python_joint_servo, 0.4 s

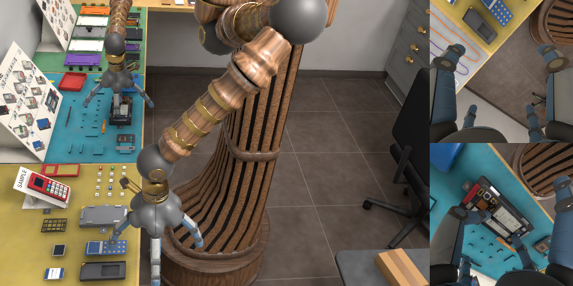R joints 49 71 -119 131 56 -83 -1, 422 -121 870, 0 0 -100, -1 100 0, 73, tips 0 -45 178, 134 0 167, 0 48 179, -134 0 167. L joints 107 124 -133 123 -75 39 -95, 262 686 1020, 0 0 -100, 0 -100 0, 195, tips 0 110 179, 110 0 179, 0 -110 179, -110 0 179. Torso joints 415. Base. Camera 255 1367 1937, -13 -76 -64, -99 9 9
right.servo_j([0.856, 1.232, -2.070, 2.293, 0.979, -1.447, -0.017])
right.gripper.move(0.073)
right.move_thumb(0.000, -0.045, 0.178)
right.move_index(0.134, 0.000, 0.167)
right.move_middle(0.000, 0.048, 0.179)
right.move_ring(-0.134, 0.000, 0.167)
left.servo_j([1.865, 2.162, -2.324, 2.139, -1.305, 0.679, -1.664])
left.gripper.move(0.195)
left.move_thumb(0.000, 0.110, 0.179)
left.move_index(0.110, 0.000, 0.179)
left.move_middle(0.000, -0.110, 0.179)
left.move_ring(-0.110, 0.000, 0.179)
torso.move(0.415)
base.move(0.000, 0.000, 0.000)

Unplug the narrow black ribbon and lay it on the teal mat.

right.servo_j([0.853, 1.235, -2.064, 2.296, 0.985, -1.454, -0.014])
right.gripper.move(0.058)
right.move_thumb(0.000, -0.029, 0.173)
right.move_index(0.122, 0.000, 0.173)
right.move_middle(0.000, 0.022, 0.169)
right.move_ring(-0.121, 0.000, 0.175)
